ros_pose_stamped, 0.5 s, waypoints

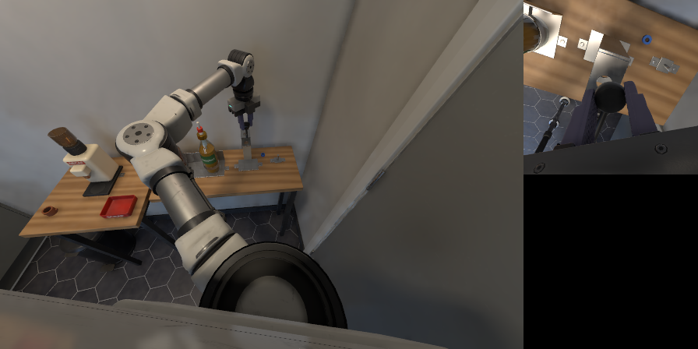R 825 140 245, 4 1 -100, 71 -71 2, 29. Base. Camera 245 9 678, 61 7 -79, 12 -99 0
pose: {position: {x: 0.8246, y: 0.1396, z: 0.2449}, orientation: {x: 0.924, y: 0.383, z: 0.021, w: 0.004}}
gripper: {position: 0.0294}
base: {forward: 0.0000, left: 0.0000, turn_left: 0.000}

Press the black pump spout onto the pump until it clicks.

pose: {position: {x: 0.7912, y: 0.2512, z: 0.2947}, orientation: {x: 0.924, y: 0.382, z: 0.014, w: -0.001}}
gripper: {position: 0.0000}
